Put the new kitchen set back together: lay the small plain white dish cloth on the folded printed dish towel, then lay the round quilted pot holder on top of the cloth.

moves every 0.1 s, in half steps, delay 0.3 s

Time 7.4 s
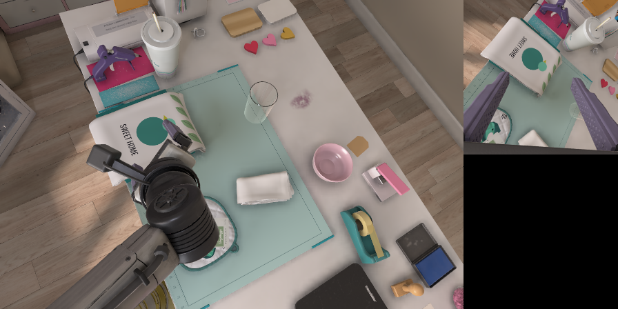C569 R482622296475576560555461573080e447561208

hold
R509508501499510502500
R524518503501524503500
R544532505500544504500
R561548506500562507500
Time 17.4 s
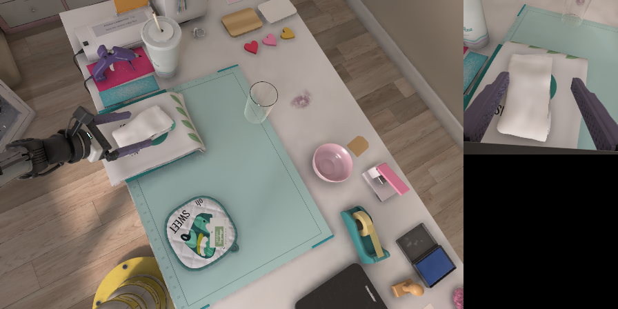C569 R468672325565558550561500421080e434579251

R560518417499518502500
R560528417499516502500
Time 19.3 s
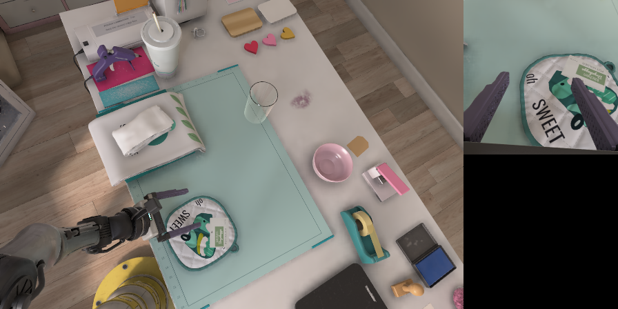C569 R500695282574561529537500407080e450585243

R500524500e499524497
R500516500e499516497
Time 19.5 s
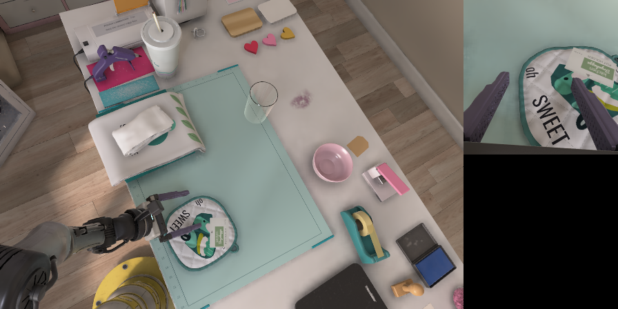C569 R501700282574561529537500407080e451590245

R497512501e499512497
R496512502499500502460e499510497
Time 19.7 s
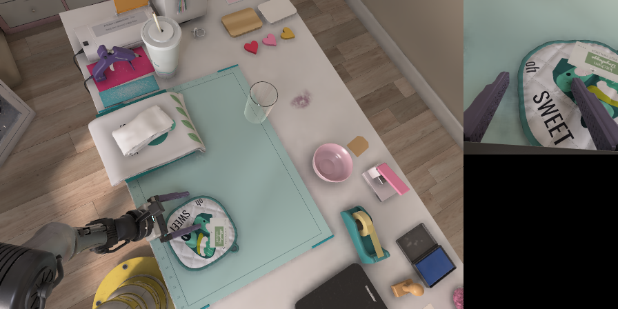C569 R501704282574561530537500407080e451594245

R495512504501500503460e499508495
R494510506501498503460e499508495
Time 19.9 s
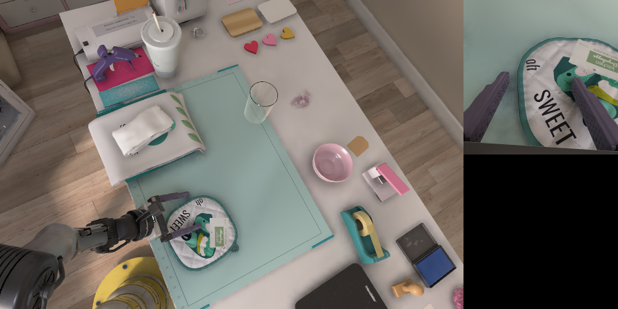C569 R501704282574560529537500407080e451596245

R493512508500498504460e499508495
R494512510501500505490e500508496
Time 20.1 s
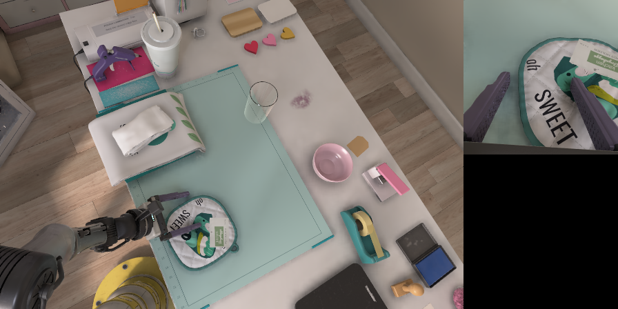C569 R501704282575560529537499407071e450597245

R494512510501498505490e500508496
R493512508501498505490e500508496
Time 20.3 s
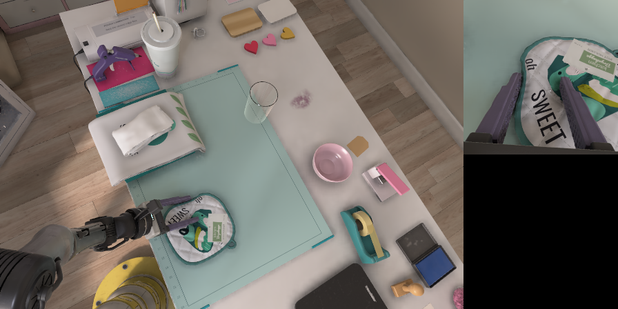C569 R500704283575559529537498407042e450597244

R496512502500500504490e501506498
R496512502500500504490
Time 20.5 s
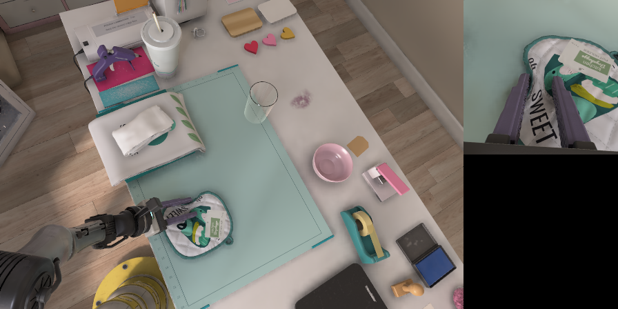C569 R500704284575559529537499407037e449597244

R496512500500498504490
R497512498500498504490
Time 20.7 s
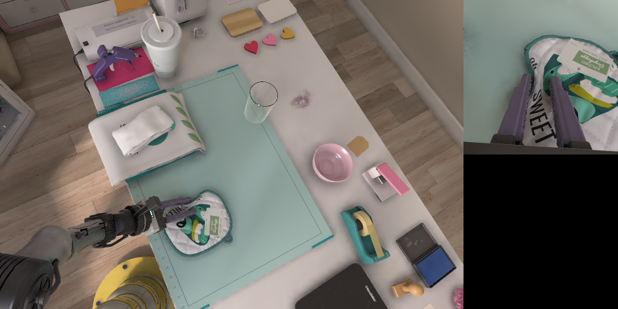C569 R500704285575559529537499407022e449598243

R498514499500500504490
R498512499500500504491
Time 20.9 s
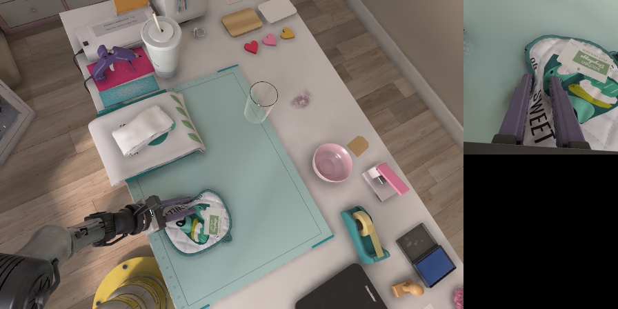C569 R500704285575559529537499407019e449598243

R497512498500498504494
R497514498500498504495
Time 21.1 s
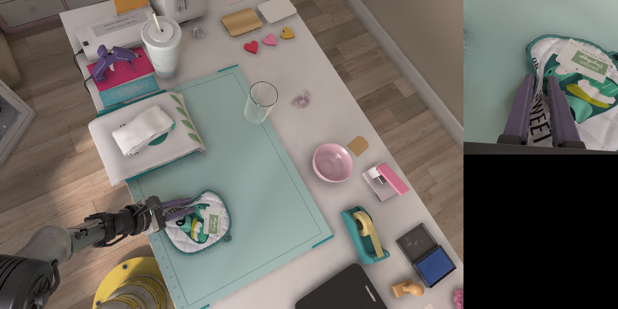C569 R500704285575559530537500407012e449598243

hold
R498510499
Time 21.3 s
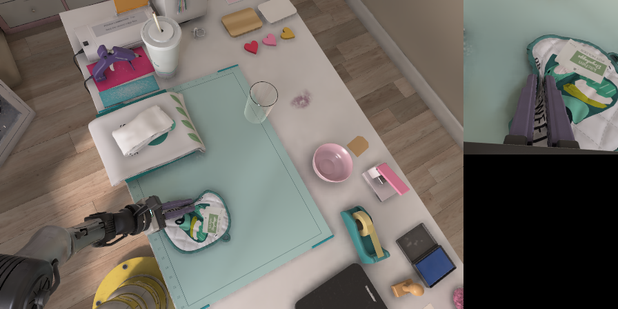C569 R500704285575559530537500407008e449598243

R497494498
R498470499
R499436502
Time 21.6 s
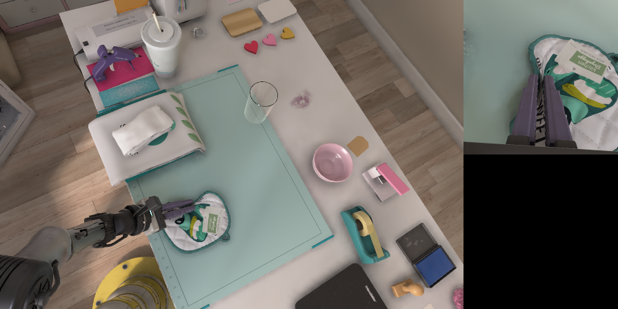C569 R500704285575559530537500407007e449598243

R499410502499500502500
R498402503497498501500
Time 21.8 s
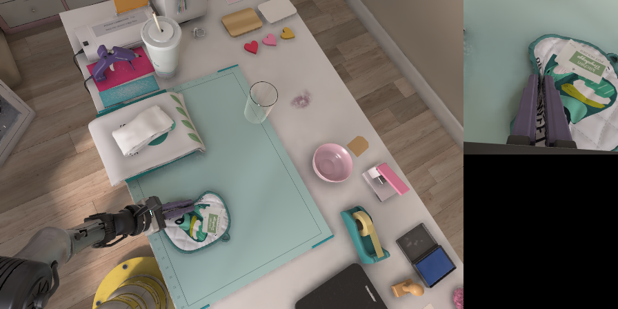C569 R499703285574560530537500407006e449597242

R498400508497496498500
R496400511496492495490
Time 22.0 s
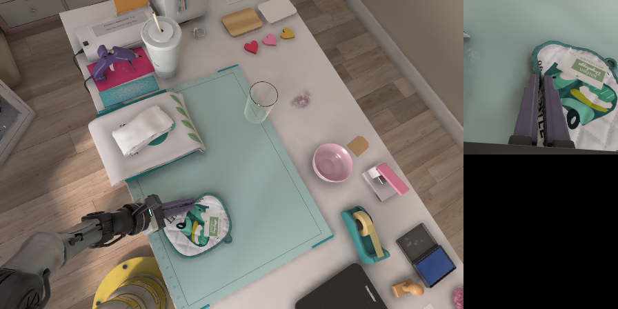C569 R499697285574561530538500407004e448592238

R494400518492490493500
R492402521491488492500
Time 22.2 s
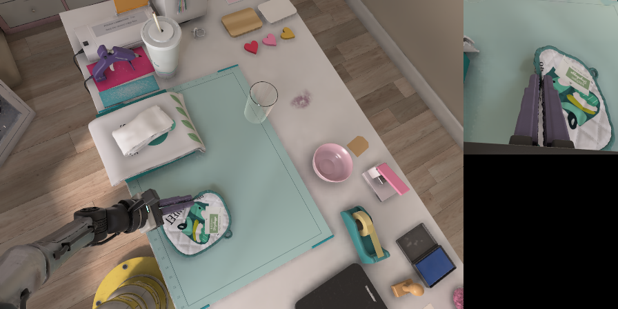C569 R499686285573561530538500408004e447584232

R490408524490484494500
R492426521491486495500
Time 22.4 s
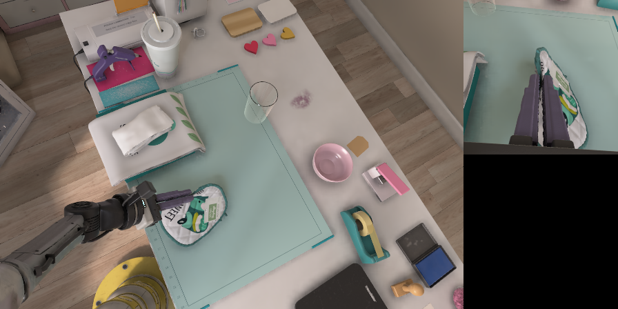C569 R498675287573561531541498409003e446577225

R495450516494490494500
R498474508
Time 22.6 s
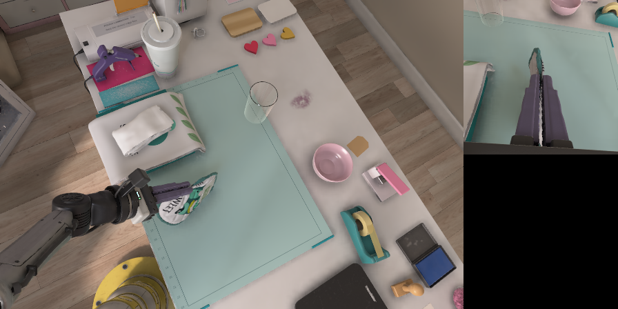C569 R498664289573560533545493411003e445572220

hold
hold
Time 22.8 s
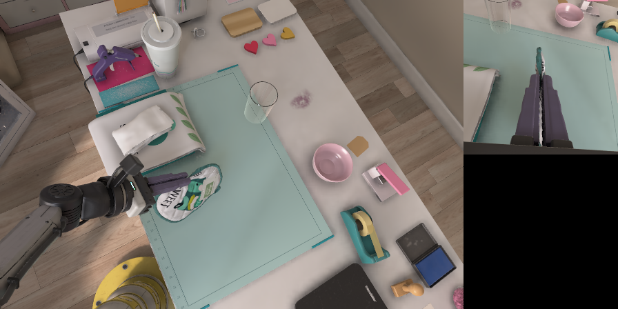C569 R496655291572560535550490414003e444568216

hold
R493496519495492497500
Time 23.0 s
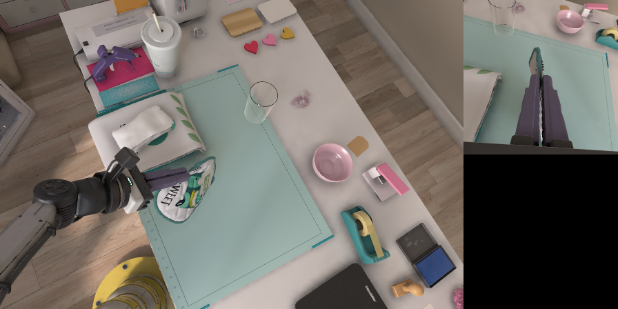C569 R496652292572559536552488415003e444568215

R487490539489482491500
R477486559482472487500
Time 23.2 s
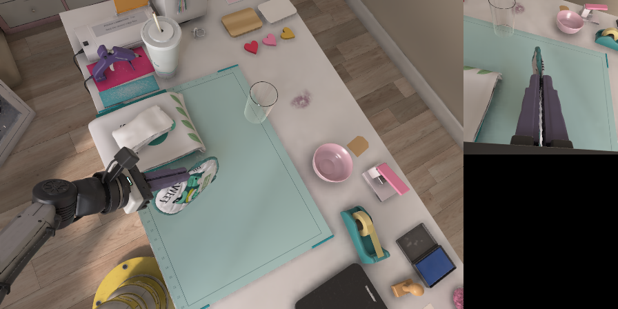C569 R496652292572559536552488415003e444568215

R468482574479464485500
R463482583477460484500
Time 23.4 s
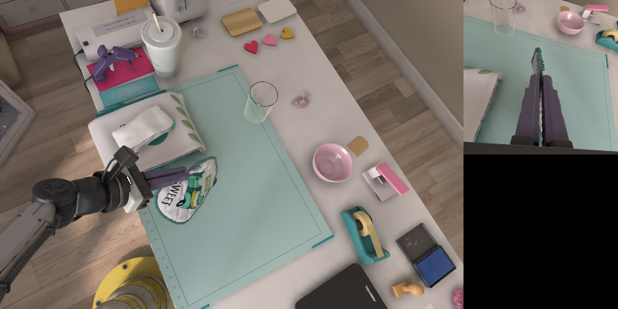C569 R496651294572559537554486417003e444568216

R459486585476460481500
R451500583480464483500
